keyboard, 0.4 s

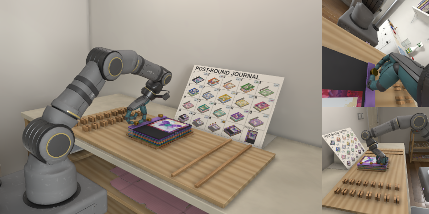R -81 363 997, 0 100 0, -93 0 -37, 10, tips 14 23 91, 15 54 92, 6 37 62. Base. Camera 1254, 1 28 96, 100 -5 0

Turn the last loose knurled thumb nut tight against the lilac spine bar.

> d1 e44 x10 thumb 2 19 -10 index 3 -15 -10 middle 0 0 -5
